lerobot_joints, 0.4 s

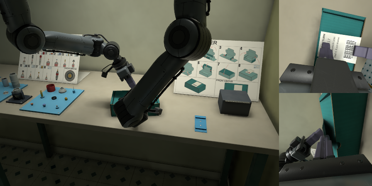R joints -27 1 -48 56 66 34 -56, 204 -108 86, 98 -6 -21, -21 1 -98, 0. L joints 9 6 -49 76 -45 -46 -2, 296 -105 91, -3 -46 -89, -100 7 0, 0. Torso joints 728. Base. Camera -628 -66 543, 89 -6 -46, -8 -100 -2
{"right_j1.pos": -27.4, "right_j2.pos": 0.5, "right_j3.pos": -48.1, "right_j4.pos": 56.0, "right_j5.pos": 65.5, "right_j6.pos": 33.6, "right_j7.pos": -56.0, "right_grip.pos": 0, "left_j1.pos": 9.4, "left_j2.pos": 5.7, "left_j3.pos": -49.4, "left_j4.pos": 75.7, "left_j5.pos": -44.9, "left_j6.pos": -46.4, "left_j7.pos": -1.8, "left_grip.pos": 0, "t1.pos": 727.7, "forward.pos": 0.0, "left.pos": 0.0, "turn_left.pos": 0.0}

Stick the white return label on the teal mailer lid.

{"right_j1.pos": -27.3, "right_j2.pos": 0.5, "right_j3.pos": -47.9, "right_j4.pos": 55.7, "right_j5.pos": 65.4, "right_j6.pos": 33.7, "right_j7.pos": -55.8, "right_grip.pos": 14, "left_j1.pos": 9.7, "left_j2.pos": 5.0, "left_j3.pos": -50.7, "left_j4.pos": 72.8, "left_j5.pos": -41.8, "left_j6.pos": -44.7, "left_j7.pos": -3.7, "left_grip.pos": 0, "t1.pos": 727.5, "forward.pos": 0.0, "left.pos": 0.0, "turn_left.pos": 0.0}
